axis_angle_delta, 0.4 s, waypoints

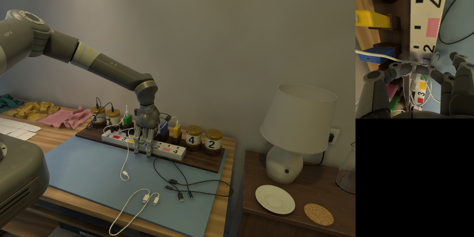R 710 -15 84, 23 3 -97, -97 -1 -23, 9, tips 0 -19 160, 30 95 176, 0 13 159, -30 94 176. Base. Camera -74 -423 627, 84 30 -45, 36 -93 4

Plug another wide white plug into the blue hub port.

position: 0.0 0.4 -1.4; rotation: -0.02 0.99 0.15 0.7; gripper: 0.0; thumb: 0.0 2.6 -1.8; index: 0.0 0.0 0.0; middle: 0.0 -3.5 -2.6; ring: 0.0 0.0 0.0
base: 0.0 0.0 0.0
